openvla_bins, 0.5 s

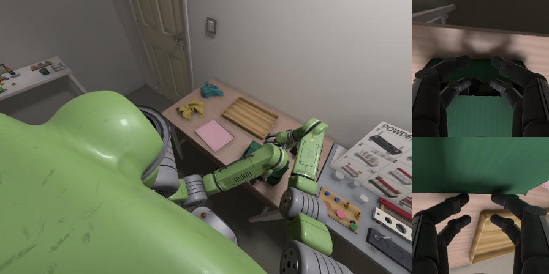R 365 44 777, -24 29 93, -85 -52 -6, 29, tips 19 -22 146, 18 23 147, -18 23 147, -18 -23 147. L 250 176 690, 11 44 89, -78 -52 35, 28, tips 18 22 147, 18 -21 147, -18 -22 146, -18 22 147. Base. Camera 762, 0 -56 -83

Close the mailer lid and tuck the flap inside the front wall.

128 127 127 128 128 128 52 127 128 128 128 128 128 128 128 128 128 128 128 142 121 149 132 131 126 57 128 128 128 128 128 128 128 128 128 128 128 128 128 128 128
